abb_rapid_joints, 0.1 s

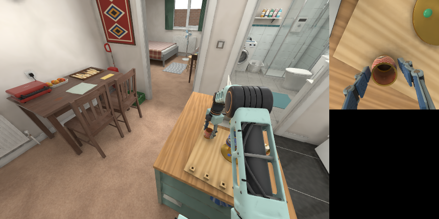R joints -16 54 -7 72 6 54 57, 631 120 857, 0 -1 -100, -75 -66 1, 70. Torso joints 361. Base. Camera -2 171 1509, 71 33 -63, 42 -91 0
MoveAbsJ [-15.9,54.5,-7.3,72.3,6.4,53.8,56.8], vmax, fine, tool0;
g_MoveTo 69.8;
Set_torso [361.2];
Set_base [0.0,0.0,0.0];

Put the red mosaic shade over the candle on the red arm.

MoveAbsJ [-15.8,55.1,-7.2,72.6,6.5,52.8,56.7], vmax, fine, tool0;
Set_base [-0.1,-0.1,0.0];
